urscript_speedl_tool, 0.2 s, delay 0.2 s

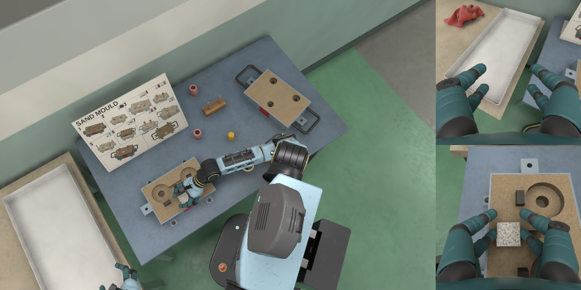R -149 1397 275, -56 74 -36, -55 -1 84, 32, tips 19 -24 131, 19 24 131, -19 25 131, -19 -25 131. L -351 1241 -30, -68 61 41, 52 0 85, 65, tips 19 41 131, 19 -41 131, -19 -41 131, -19 40 131. Base. Camera 2324, 0 94 35, 100 0 0

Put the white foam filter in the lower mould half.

speedl(in_tool([0.000, 0.000, 0.000, 0.00, 0.00, 0.00]), a=5) # right
rq_move(83) # right
set_thumb([0.000, -0.018, 0.001]) # right
set_index([0.000, 0.018, 0.000]) # right
set_middle([0.000, 0.056, 0.011]) # right
set_ring([0.000, -0.055, 0.011]) # right
speedl(in_tool([0.000, 0.000, 0.000, 0.00, 0.00, 0.00]), a=5) # left
rq_move(105) # left
set_thumb([0.000, 0.000, 0.000]) # left
set_index([0.000, 0.000, 0.000]) # left
set_middle([0.000, 0.000, 0.000]) # left
set_ring([0.000, 0.000, 0.000]) # left
set_base([0.000, 0.000, 0.00])
